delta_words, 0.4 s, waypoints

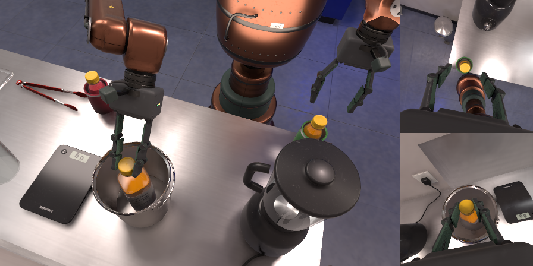R -152 567 270, -20 76 -61, -95 0 32, 39. L 360 561 453, -6 98 -17, -94 0 33, 85. Camera 807, 2 85 53, 100 -2 0

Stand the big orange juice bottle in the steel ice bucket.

R right 0 tipaway 0 open 15 L right 0 tipaway 0
